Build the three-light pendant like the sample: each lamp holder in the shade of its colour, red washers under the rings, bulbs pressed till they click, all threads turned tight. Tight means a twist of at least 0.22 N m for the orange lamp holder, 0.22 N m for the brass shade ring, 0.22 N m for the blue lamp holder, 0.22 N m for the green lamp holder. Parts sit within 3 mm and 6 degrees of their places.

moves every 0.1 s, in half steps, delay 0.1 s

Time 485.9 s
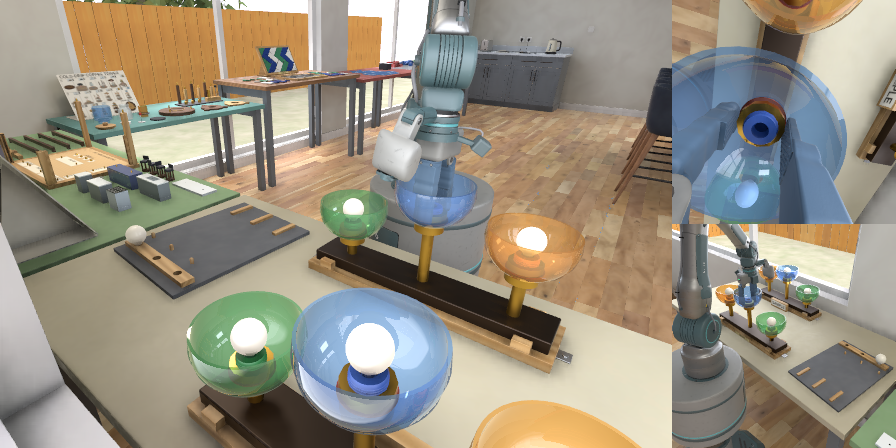C526 R537578412496600496433494426054e555457490

R491498521499592501500
R495498517499572501500
R500498511499538501500
R502498507499522501500
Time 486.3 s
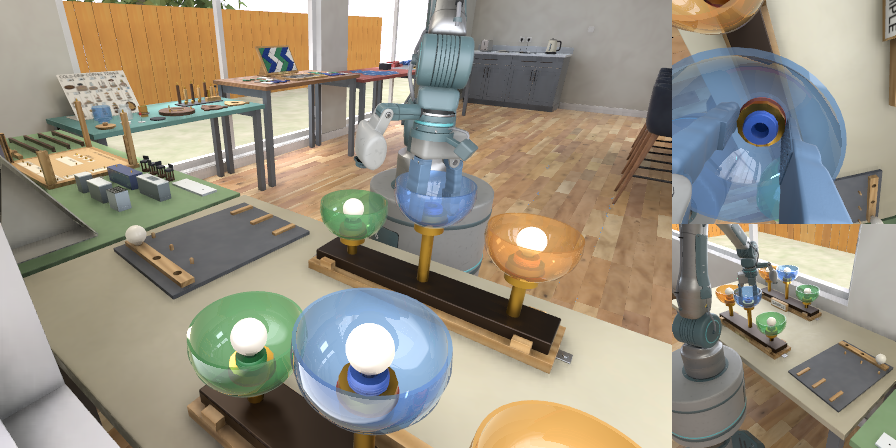C526 R535578415494600498405494469054e555457491

R502498507500520500500
R502498507500520500500
R502498507500518500500
R502498504500512500500
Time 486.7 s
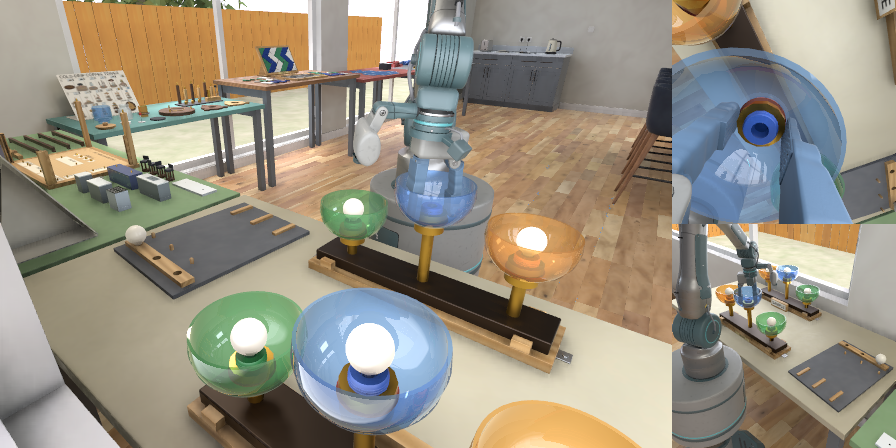C526 R535578416494600499401494484054e555457491

R503498503
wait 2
R503498503500500500510
R503498503500500500507
hold
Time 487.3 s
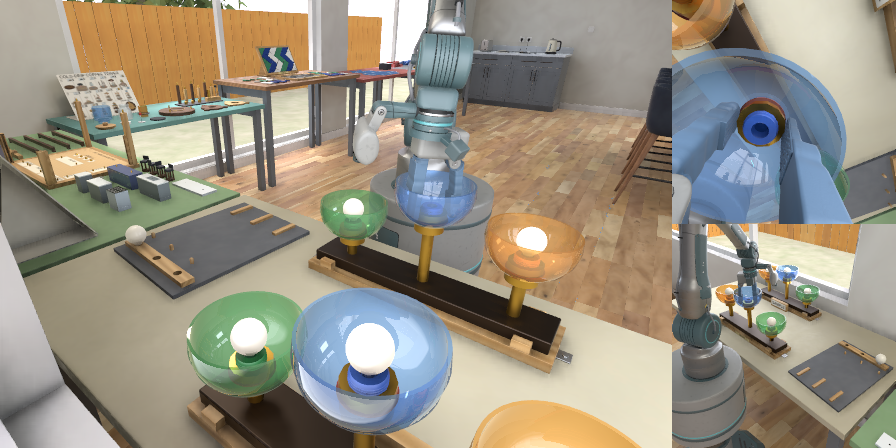C526 R535578416494600499401494488054e555457491

hold
R504496501
R501492501
R500488500500484500500
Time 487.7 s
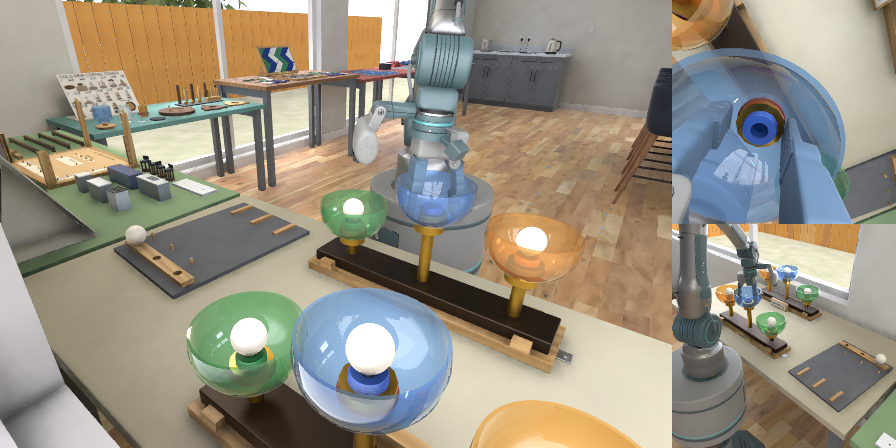C526 R535578416494600499401494489062e555457491

R500488494499460501500
R504492484499432501500
R511496480500408500500
R517498480500394500500
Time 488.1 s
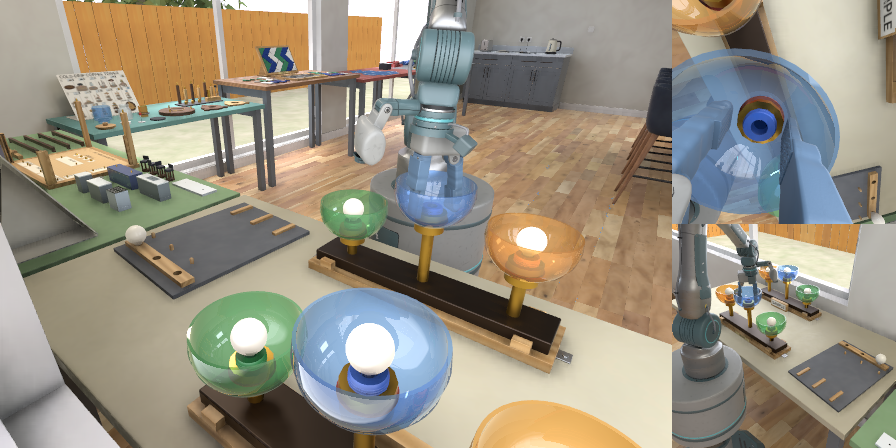C526 R535576414494600497408493461062e555457492

R522498483500388500500
R527496490499388501500
R528498494499388501500
R530498501500388500500
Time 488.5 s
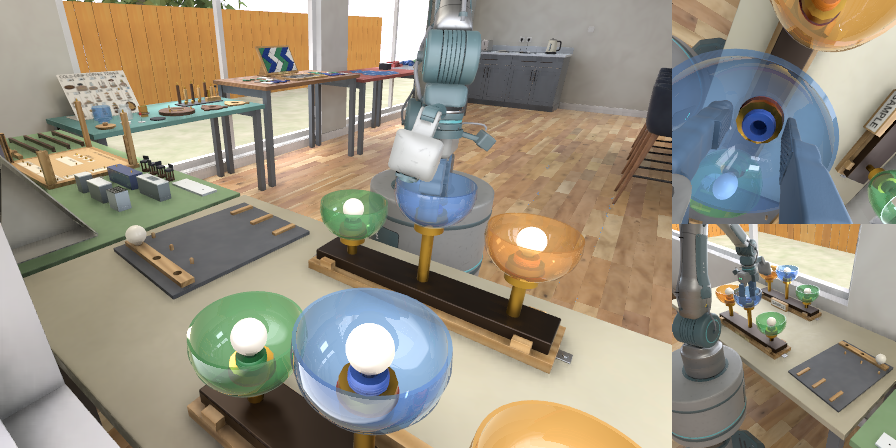C526 R539576410498600494466494406062e555457490

R530498506500388500500
R529496511500388500500
R526498516500388500500
R520498522500388500500
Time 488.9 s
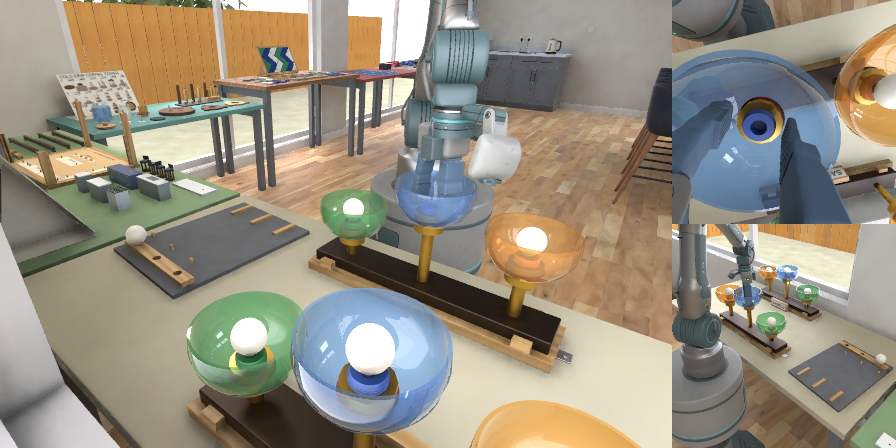C526 R546576410502600494548494413062e556457491

R518498528500388500500
R513496529501388499500
R506498531501388499500
R498498531501388501500
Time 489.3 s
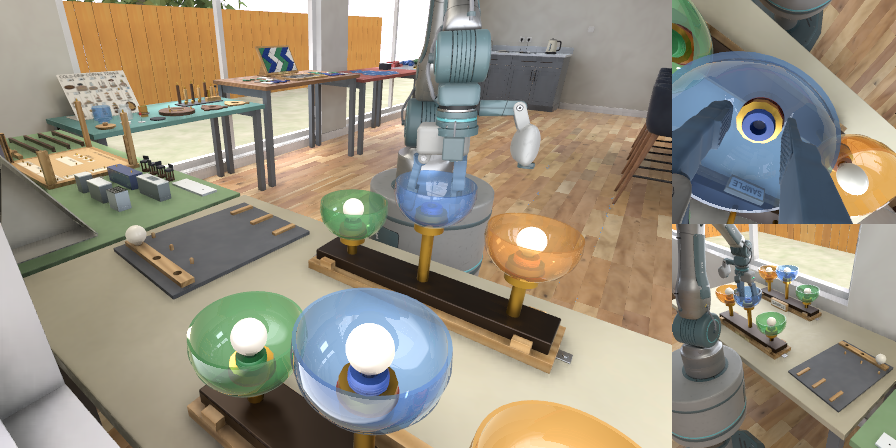C526 R549576415506600498598494479062e557456493

R494498530501388501500
R489498529500388500500
R484498526500388500500
R479498522500388503500
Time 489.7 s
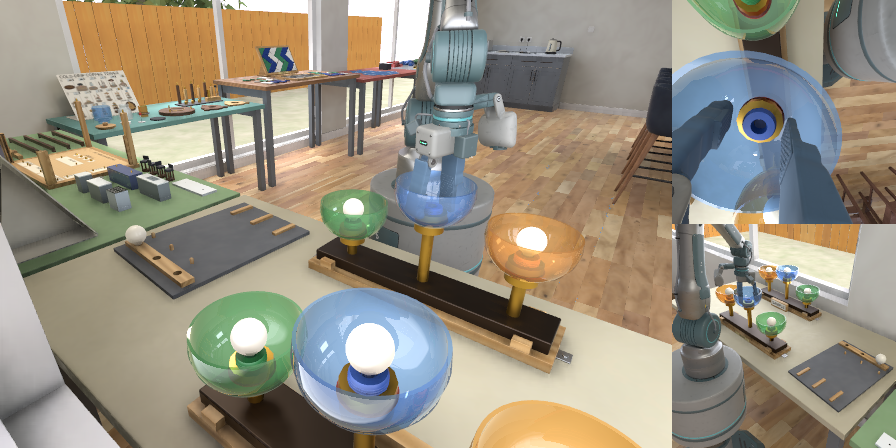C526 R548576421505600504580494559062e557456495

R475502515500390503500
R475504509501400501500
R479504502501420501500
R487500499501448501500
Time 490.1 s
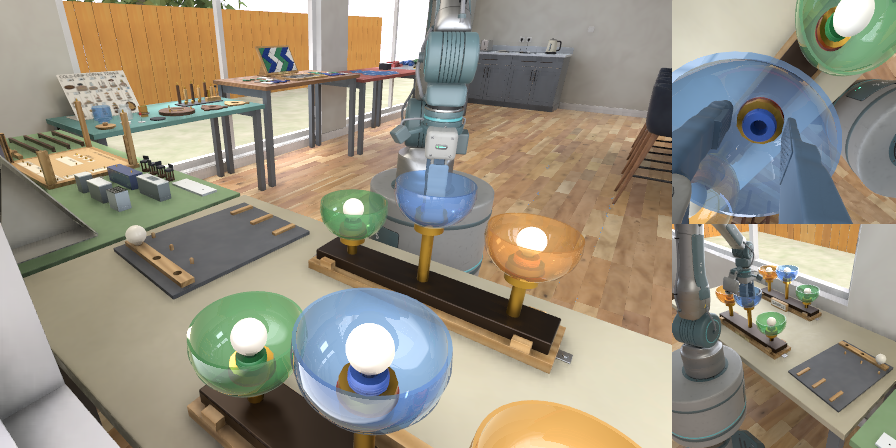C526 R543577424501600506512494599062e556456495

R496498502499478501500
R500498500499496501500
hold
hold
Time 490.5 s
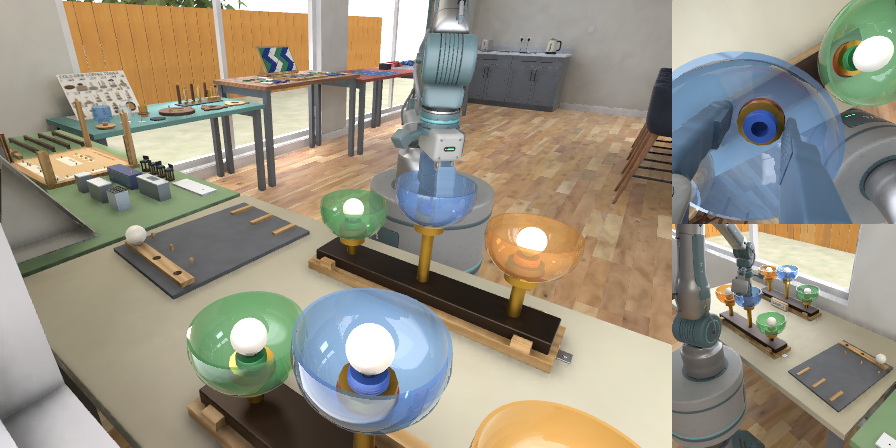C526 R541577424499600506488494599062e556456495

R501498501500500500483
hold
hold
hold
